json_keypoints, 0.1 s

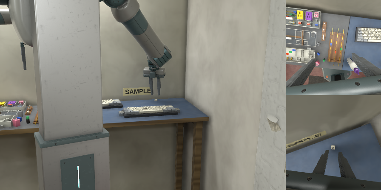R 557 -717 859, 18 -17 -97, -69 -72 0, 33. L 569 -18 1073, 0 0 -100, 0 -100 0, 128. Base. Camera -1197 267 1334, 87 -44 -24, -45 -89 0
{"right": {"points": [536.2, -696.5, 975.4, 575.8, -697.5, 859.1, 538.8, -736.0, 859.1]}, "left": {"points": [569.0, -18.6, 1193.0, 568.9, -92.4, 1072.9, 568.7, 55.6, 1073.1]}, "base": [0.0, 0.0, 0.000]}

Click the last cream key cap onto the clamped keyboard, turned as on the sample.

{"right": {"points": [548.8, -708.8, 956.2, 591.4, -708.8, 840.9, 557.9, -750.4, 840.9]}, "left": {"points": [568.9, -18.5, 1192.9, 568.7, -92.4, 1072.9, 568.5, 55.6, 1073.0]}, "base": [0.0, -0.1, 0.000]}
